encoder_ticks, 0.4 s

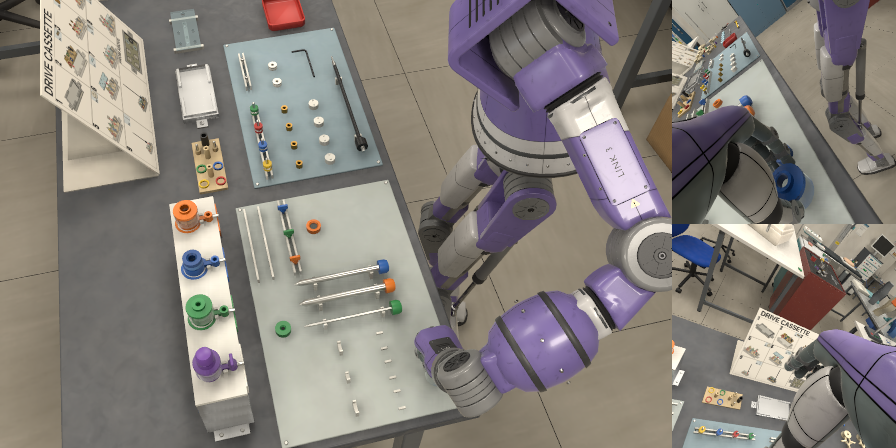R joints 120 24 -78 123 -100 102 -84, 356 3 479, 0 0 -100, 100 0 0, 96, tips 15 -12 123, 21 106 124, 4 106 125, -13 107 122. L joints -44 40 36 91 97 -76 -113, 72 450 36, 0 0 -100, -34 94 0, 33, tips 15 -22 124, 24 -70 126, 6 -70 125, -10 -40 61. Torso joints 532. Base. Camera 191 944 1141, 6 -57 -82, -99 -11 0
3410,2326,1163,3449,912,3214,1092,96,15,-12,123,21,106,124,4,106,125,-13,107,122,1544,2498,2460,3080,3150,1184,765,33,15,-22,124,24,-70,126,6,-70,125,-10,-40,61,532,0,0,2048

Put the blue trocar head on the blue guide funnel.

3410,2326,1163,3449,912,3214,1092,96,15,-12,123,21,106,124,4,106,125,-13,107,122,1489,2482,2573,3255,3156,1217,1026,18,17,-44,118,22,-58,123,6,-61,122,-10,-41,57,532,0,0,2048
